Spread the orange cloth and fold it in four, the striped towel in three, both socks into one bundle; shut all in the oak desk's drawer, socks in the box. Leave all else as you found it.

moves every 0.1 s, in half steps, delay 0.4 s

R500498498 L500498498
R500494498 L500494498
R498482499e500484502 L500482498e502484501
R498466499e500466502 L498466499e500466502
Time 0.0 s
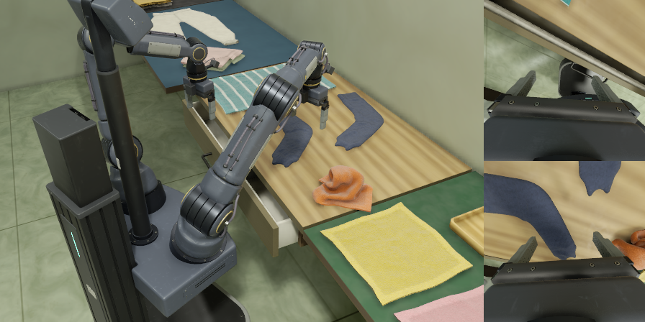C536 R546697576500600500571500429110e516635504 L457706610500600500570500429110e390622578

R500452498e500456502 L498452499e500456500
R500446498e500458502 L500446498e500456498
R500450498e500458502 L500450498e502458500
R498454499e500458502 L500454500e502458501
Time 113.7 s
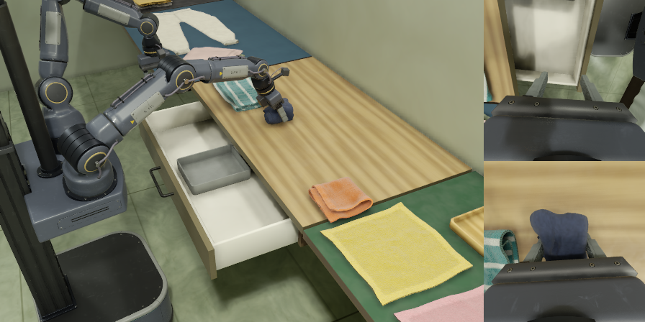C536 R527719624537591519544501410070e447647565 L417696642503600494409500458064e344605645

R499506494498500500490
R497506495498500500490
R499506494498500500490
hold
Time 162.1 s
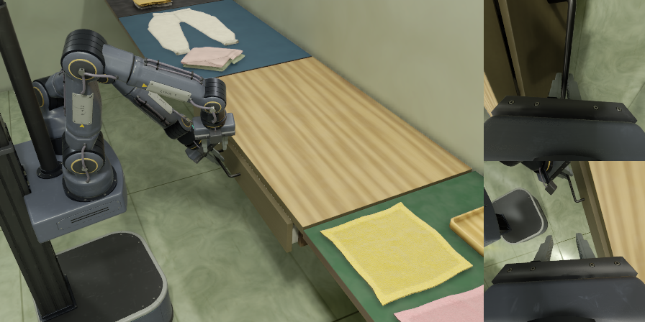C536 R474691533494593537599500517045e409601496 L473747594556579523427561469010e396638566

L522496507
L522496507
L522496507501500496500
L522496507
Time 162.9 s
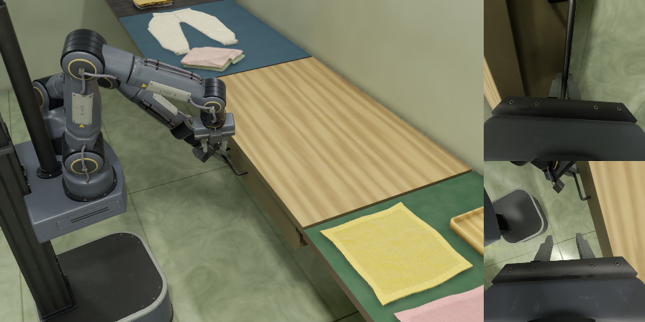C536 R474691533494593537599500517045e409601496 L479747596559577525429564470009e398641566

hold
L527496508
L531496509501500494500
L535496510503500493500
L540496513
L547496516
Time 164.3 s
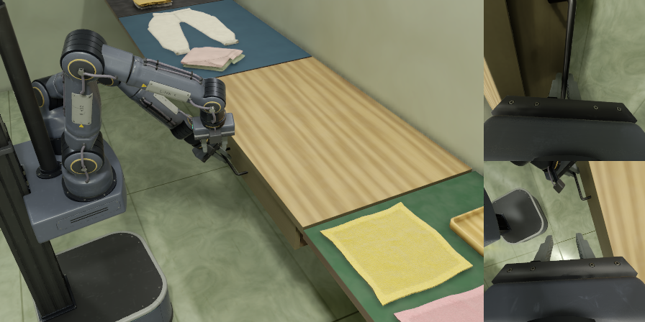C536 R474692533494593537599500517045e409601497 L479747596558577525429563470009e399640568

hold
L498498500500500500500
hold
L498498500
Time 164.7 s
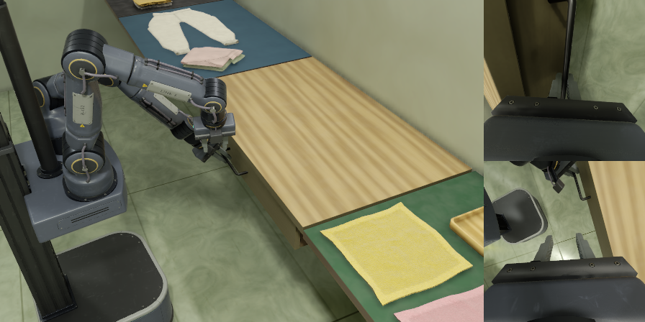C536 R474691533494593537599500517045e409601497 L479747596558577525429563470009e399640567

hold
hold
hold
L500500500500500500520
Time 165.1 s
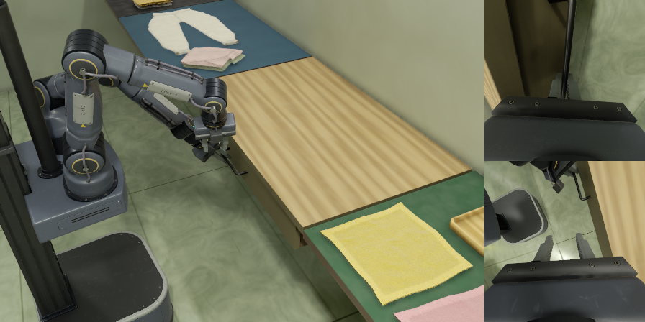C536 R474691533494593537599500517045e409601497 L479747596558577525429563470009e399640567

L502502501
L502502500500500498500
hold
L498500499501500498500
L493492497
L484484493501500498500
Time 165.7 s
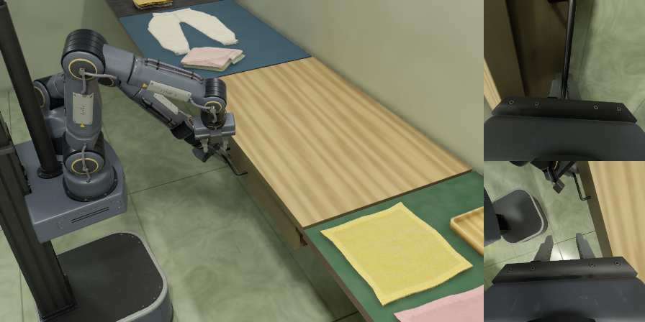C536 R474691533494593537599500517045e409601496 L479747596558577525429563470011e399640567

L477472491
L466460486498500500500
L455450484495498505500
L445442476491496514500
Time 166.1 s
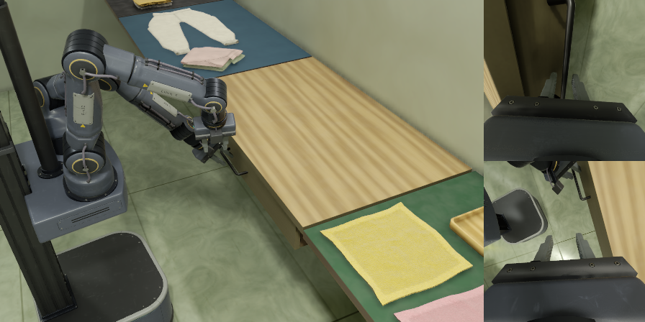C536 R474691533494593537599500517045e409601496 L479747596559576526430565470029e398642564

L440434473487494522500
L435422476484492526500
L425418479483492531500
L422420494485496530500
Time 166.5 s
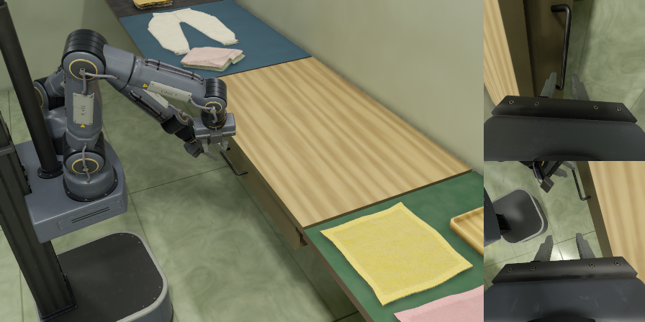C536 R474691533494593537599500517045e409601496 L471738592557578525429562468029e392633565

L423424512485502530500
L422426527487504532500
L425430532488504529500
L442448526493504522500
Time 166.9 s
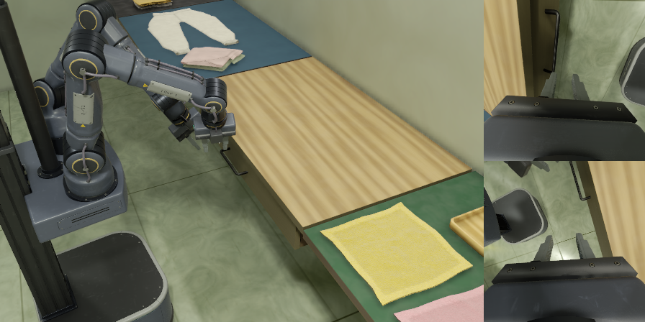C536 R474691533494593537599500517045e409601496 L457722587540590517420544458029e387613598

L459464520493504516500
L478482511496502509500
L491492504
hold
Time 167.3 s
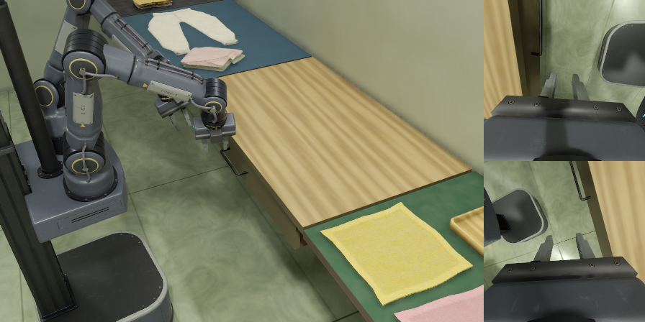C536 R474691533494593537599500517045e409601496 L442708592522597509413523457029e375606618

hold
hold
hold
hold
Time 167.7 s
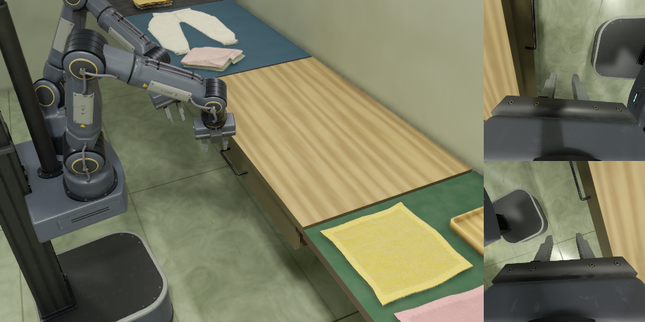C536 R474691533494593537599500517045e409601497 L438704594516598506411517458029e371605623

hold
hold
hold
hold
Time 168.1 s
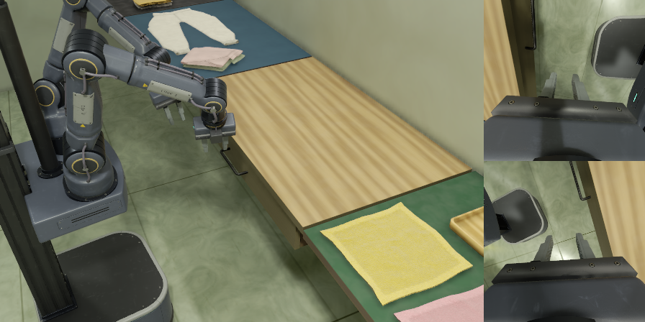C536 R474691533494593537599500517045e409601497 L438704594516598507411517458029e371605622

hold
hold
hold
hold
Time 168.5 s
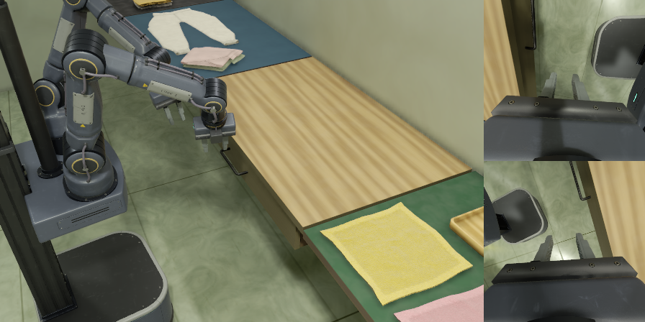C536 R474691533494593537599500517045e409601496 L438704594516598507411517458029e371605622

done
